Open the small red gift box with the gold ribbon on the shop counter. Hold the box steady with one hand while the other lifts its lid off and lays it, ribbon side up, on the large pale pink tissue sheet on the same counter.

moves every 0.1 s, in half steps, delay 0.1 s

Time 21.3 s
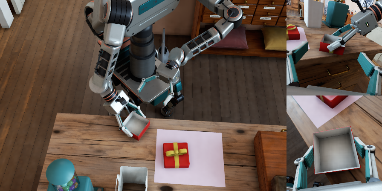C554 R489838451557574464447500415099e475712498 L508827483447514416415500553130e611790578

R463458475500508500500
R431462456500514500500
R403476437500520500500
R386488427500522500500
R380496423500524500500
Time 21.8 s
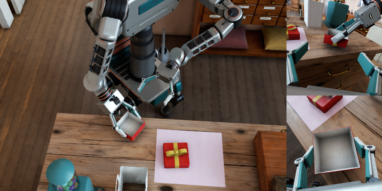C554 R481831446555574461442500419099e470708501 L508827483447514416415500553130e611790578

R378498422500526500500
R376500422500526502500
R374500420500526502500
R374500422498526502500
R376500422498526500500
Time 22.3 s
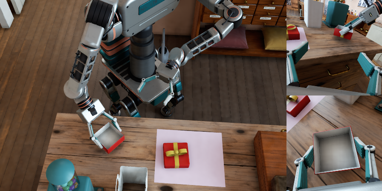C554 R457831430548574453429501429099e458711493 L508827483447514416415500553130e611790578

R376500422498528500500
R376500422500526500500
R374500420500526502500
R376502422500526502500
R389514431498524502500
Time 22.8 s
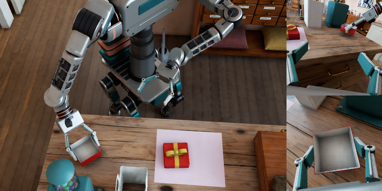C554 R433831415539574446418501442099e446717487 L508827483447514416415500553130e611790578

R408528443498520500500
R438538462498514500500
R466538479
R485528491
hold
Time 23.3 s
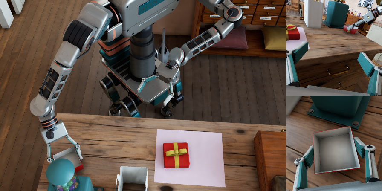C554 R416836404532574441412501452099e438725481 L508827483447514416415500553130e611790578

hold
hold
hold
hold
R502500500500500500529
hold
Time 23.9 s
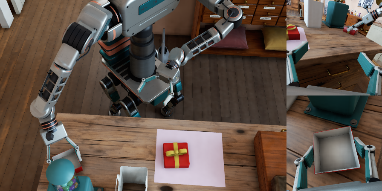C554 R415838404532574441412500453099e437726480 L508827483447514416415500553130e611790578

hold
hold
hold
hold
R496494504
R493482513
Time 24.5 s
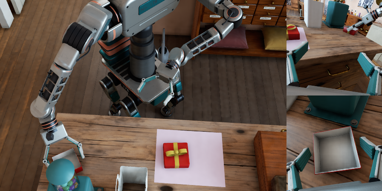C554 R416838404532574441412500453128e437726480 L508827483447514416415500553130e611790578

R488462523
R481442536
R478422544
R475406549
R476398547
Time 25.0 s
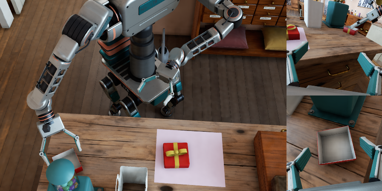C554 R413828409531574441412500453128e438721484 L508827483447514416415500553130e611790578

R478400544
R484414538
R487432527
R492454519
hold
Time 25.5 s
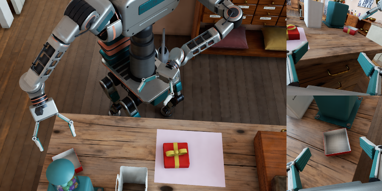C554 R409811417531574441412500453128e441709494 L508827483447514416415500553130e611790578

R498488504
hold
hold
hold
hold
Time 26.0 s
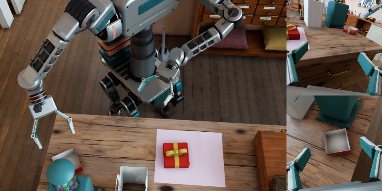C554 R409809418532574441412500453128e441708496 L508827483447514416415500553130e611790578

hold
hold
hold
hold
hold
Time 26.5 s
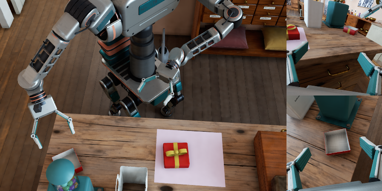C554 R409809418532574441412500453128e441708496 L508827483447514416415500553130e611790578

done
